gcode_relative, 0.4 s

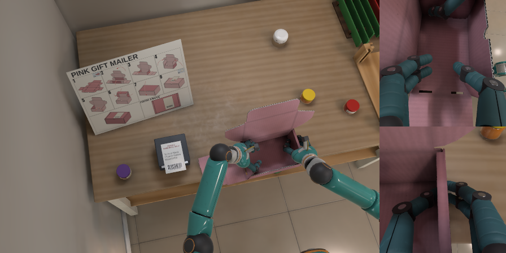R 556 -211 830, 71 -10 -70, -12 -99 3, 5, tips 0 -11 145, 12 11 147, -12 11 147. L 543 -45 864, -6 -66 -74, -100 10 -1, 33, tips 0 25 145, 12 -25 146, -12 -25 146. Base. Camera 308 310 2146, 32 -12 -94, -35 -94 0

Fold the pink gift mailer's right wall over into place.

T1 G91 G1 X0.0 Y0.0 Z0.0 A0.0 B0.0 C0.0 S0.0
T2 G91 G1 X-0.4 Y-0.2 Z0.1 A0.0 B0.0 C0.0 S35.7
